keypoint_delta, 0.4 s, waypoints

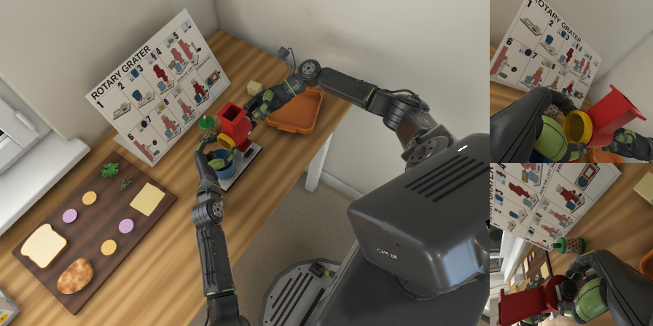R -40 865 612, -60 -1 -80, -59 68 44, 39, tips 15 20 124, 24 73 125, 6 73 125, -10 41 66, -22 39 59. L -115 862 515, 58 19 79, 80 0 -59, 51, tips 15 -11 124, 24 -77 125, 8 -77 125, -10 -43 56, -22 -42 51. Base. Camera 1003, -5 88 46, 100 6 0

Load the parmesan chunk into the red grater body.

R504500507502509498498489501t500500500i500500500m500500500r500500500l501500499 L502500503488502507513502490t500455486i498521495m499520494r500501500l501500500 B500500500
